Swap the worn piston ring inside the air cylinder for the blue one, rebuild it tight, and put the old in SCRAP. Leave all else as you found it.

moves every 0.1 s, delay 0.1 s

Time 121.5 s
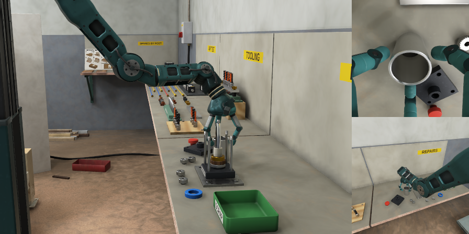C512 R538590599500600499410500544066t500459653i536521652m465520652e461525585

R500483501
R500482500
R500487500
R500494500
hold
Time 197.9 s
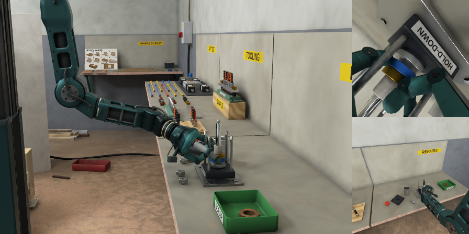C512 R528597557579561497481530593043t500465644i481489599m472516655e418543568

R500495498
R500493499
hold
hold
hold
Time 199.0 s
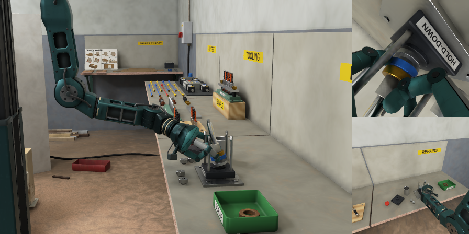C512 R528595557579561497481530593043t500465644i481489599m472516655e417543568

R498502500
R498502499
R498503498
R499503498
R500504498
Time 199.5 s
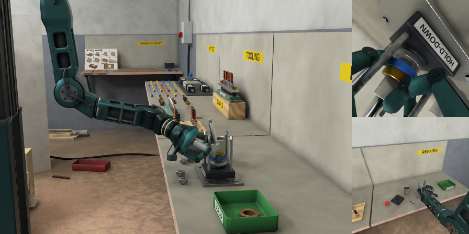C512 R528595557580561497481530594043t500465644i481489599m472516656e417543568

R500505498
R499506499
R499506499
hold
hold
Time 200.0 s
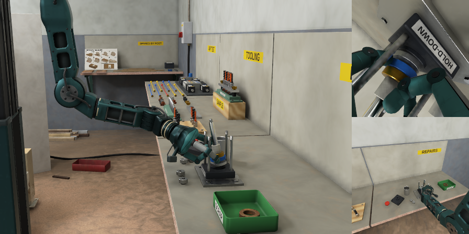C512 R528597557580560497481530594043t500465643i481489599m471517656e418543568

hold
R500501499
R500498499
R499496499
R500494499
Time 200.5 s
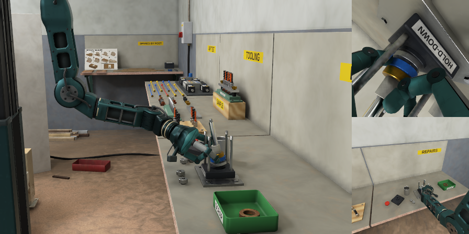C512 R528596557579561497481530594043t500465644i481489599m472516656e417543568

hold
hold
hold
hold
hold
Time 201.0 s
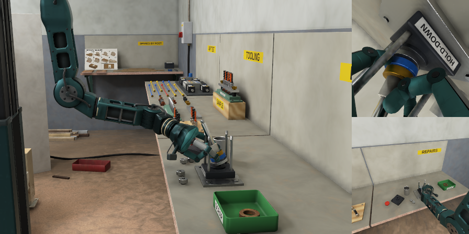C512 R528595557579561497481530593043t500465644i481489599m472516655e417543568

hold
R499500500
R499502500
R499503501
R498503501
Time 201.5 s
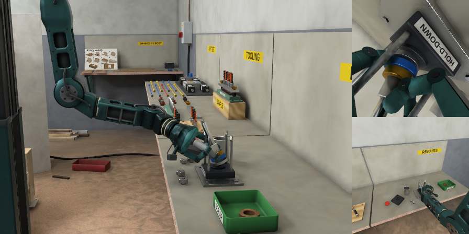C512 R528596557579561497481530594043t500465644i481489599m472516655e417543568

R499502499
R501501498
R502501498
R502502499
R501503500
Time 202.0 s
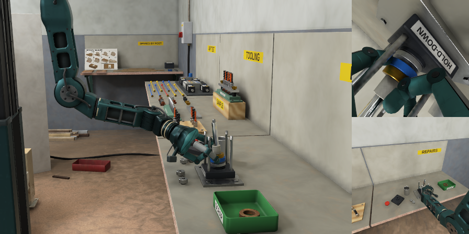C512 R528597557579561497481530593043t500465644i481489599m472516655e418543568

R500504500
hold
hold
R499503500503500501500
R500504500504500501500
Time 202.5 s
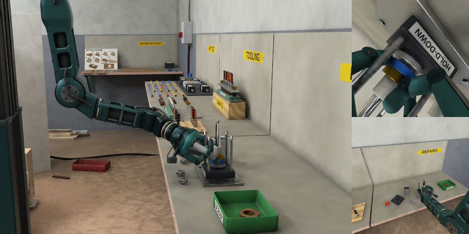C512 R528597557579561498481528594043t500465644i481489599m472516655e418543568

R500504499501500503500
R500505499496500504500
R500506499495500501500
R500507499496500497500
R500505500500500495500
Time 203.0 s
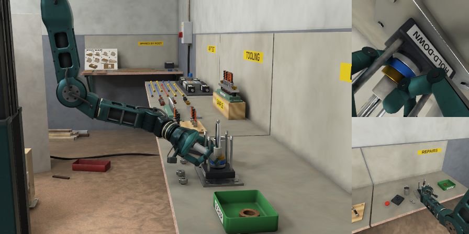C512 R528599557579561495481532593043t500465643i481489599m472516655e419543568

R499504500504500496500
R499503499506500501500
R500502500505500504500
R500501500501500504500
R500500499498500502500
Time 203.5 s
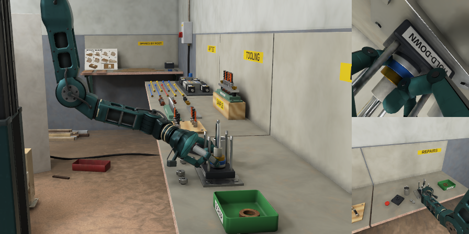C512 R528599557579561498481527594043t500465644i481489599m472516655e419543568

R500501499498500500500
R500501499499500500500
hold
hold
Rt500496502m492505500
Rt500494503m494504498
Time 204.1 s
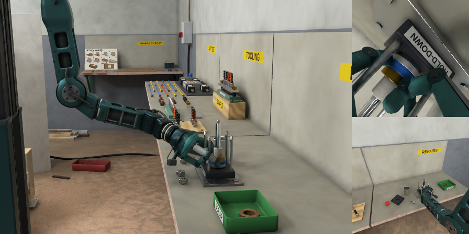C512 R528599557579561497481530594044t500464644i481489599m471517655e419543568

Rt500493503m494504498
Rt500496501m494504497
Rt500500501m496502499
Rt500502500
hold
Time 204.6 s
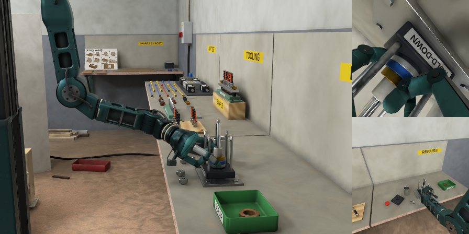C512 R528599557579561497481529594054t500460647i481489599m463522653e419543568

hold
Rm501500500
Rt500501500
Rt500501500
Rt500501500
R500499501t500500499
R500494500
R500487500
R500479500
R499471500
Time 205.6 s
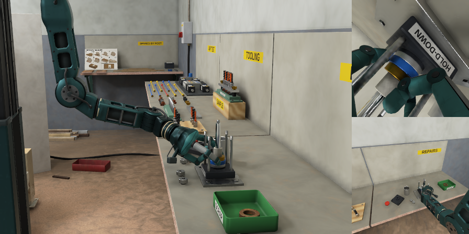C512 R528595557579561497481529594052t500461646i481489599m463521653e417543568

R500461500
R500452500
R500449500
R500448500
R501449500
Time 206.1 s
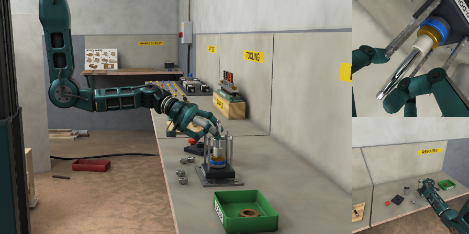C512 R528572557579561497481529594052t500461646i481489599m463521653e413543567

R501452500
R500463500
R500475500
R500487500
hold
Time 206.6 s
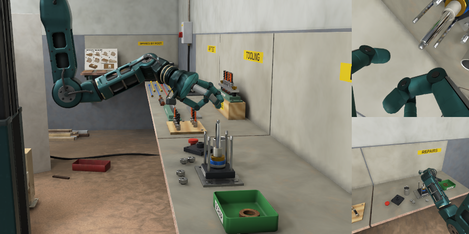C512 R528552557579561497481529594052t500461646i481489599m463521653e417543568

hold
hold
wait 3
R500501500
hold
hold
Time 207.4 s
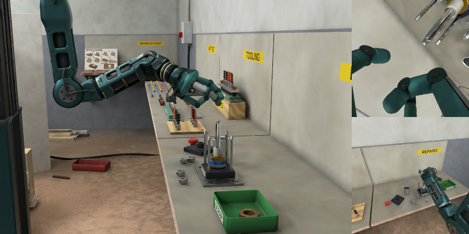C512 R528552557579561497481529594052t500461646i481489599m463521653e416543568

hold
R501494502499497504500t500470507i529517543m501499500
R502490505497493508500t500476507i554531553
R505494512496491511500
R506502520495490514500t500494500
R508510528495488515500t500496500
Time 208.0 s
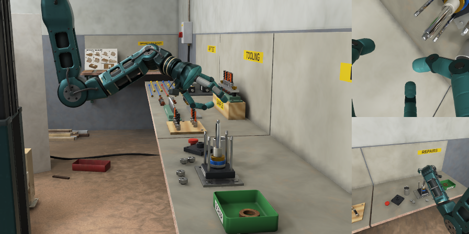C512 R529550561571570501468530590074t500437653i527515651m464521653e424542569

R509517532495488515500t500498500i505503501
R509520533494488515500t500505499
R508519532494488515500t500512500
R509520533495489515500t500516500
R509521533495489515500t500514500
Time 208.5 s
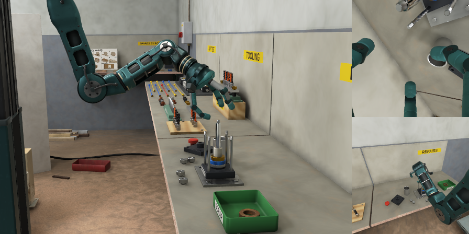C512 R533560577548588506442526577077t500442653i535520652m464521653e438539574

R510523533495488515500t500512500
R509524532495488515500t500502500i497498500m504498499
R508525528495489514500t500509499i487492497m514492496
R507525522495489514500t500504500i501500500m500500499
R505524516496489514500t500509498i494496498m506496498
